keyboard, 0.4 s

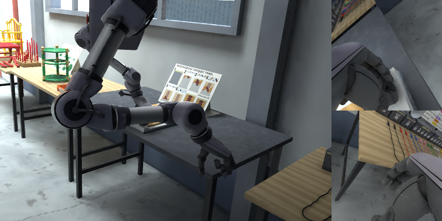R 185 468 862, 0 100 0, 98 0 22, 56, tips 15 11 124, 24 82 125, 5 82 125, -11 40 66, -27 38 59. L -87 567 1528, 0 100 0, -73 0 69, 16, tips 17 -31 124, 22 -63 125, 5 -63 125, -12 -43 55, -28 -40 50. Base. Camera 613, 2 30 95, 100 -7 0

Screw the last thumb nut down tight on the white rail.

L> r7 w1 q7 z2 thumb 1 26 10 index 1 -15 4 middle 0 -13 5
